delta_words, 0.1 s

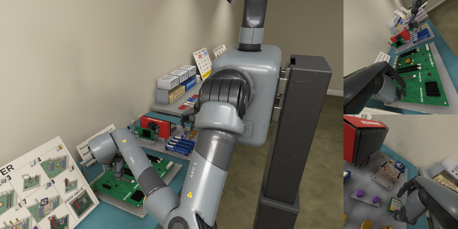R 96 675 1256, 0 100 0, -76 0 65, 20, tips 16 21 124, 26 71 125, 6 44 75, -13 40 67. L -197 584 708, 0 100 1, 6 1 -100, 0, tips 17 -37 123, 24 -56 125, 6 -44 75, -13 -40 67. Base. Camera 702, 0 43 90, 100 0 0

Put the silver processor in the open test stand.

R down 2t500500500i501500500m500500500r500500500 L right 0t500501500i500499500m500500500r500500500 B500500500
